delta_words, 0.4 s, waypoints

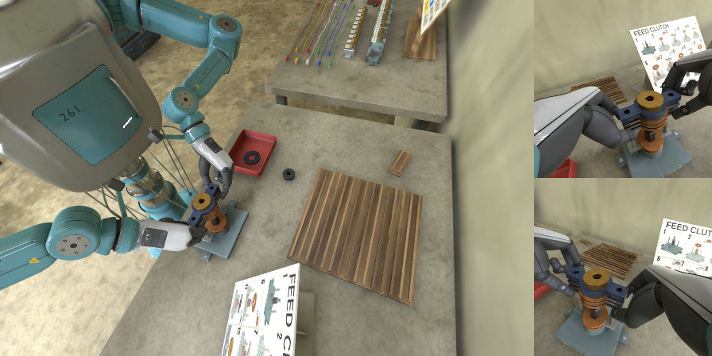R -206 509 210, 19 86 47, 93 -1 -35, 7, tips 16 32 124, 15 62 125, 7 45 63. L -170 509 302, -16 86 -48, -93 2 36, 7, tips 16 -32 124, 16 -62 126, 7 -45 63. Base. Camera 638, -7 83 55, 100 9 0

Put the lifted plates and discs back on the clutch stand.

R down 16 away 2 ccw 1 close 7t503532486i506469484m500500500 L left 1 down 16 away 3 tipaway 0 close 7t505465484i507535482m500500500
